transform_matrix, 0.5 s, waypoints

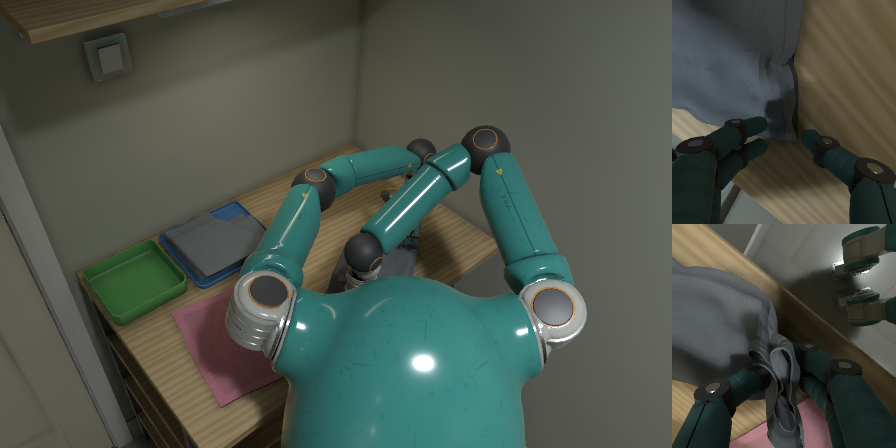R 279 53 859, 20 -4 -98, -97 16 -21, 0, tips 0 -10 145, 12 4 147, -12 5 147. L 532 -86 844, -17 0 -99, 98 -15 -16, 30, tips 0 25 145, 12 -23 147, -12 -23 147. Base. Camera -494 146 1820, 74 -3 -67, 0 -100 4
right matrix: -0.162 -0.966 0.202 0.279 -0.987 0.158 -0.038 0.053 0.005 -0.206 -0.979 0.859; gripper: 0.000; thumb: 0.000 -0.010 0.145; index: 0.012 0.004 0.147; middle: -0.012 0.005 0.147
left matrix: 0.145 0.975 -0.166 0.532 0.989 -0.148 -0.005 -0.086 -0.029 -0.163 -0.986 0.844; gripper: 0.030; thumb: 0.000 0.025 0.145; index: 0.012 -0.023 0.147; middle: -0.012 -0.023 0.147
base: 0.000 0.000 0.000

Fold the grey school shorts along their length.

right matrix: -0.163 -0.966 0.202 0.279 -0.987 0.159 -0.038 0.053 0.004 -0.205 -0.979 0.859; thumb: 0.000 0.016 0.131; index: 0.012 -0.016 0.136; middle: -0.012 -0.016 0.136
left matrix: 0.124 0.955 -0.268 0.542 0.985 -0.152 -0.084 -0.093 -0.121 -0.254 -0.960 0.834; middle: -0.012 -0.023 0.146
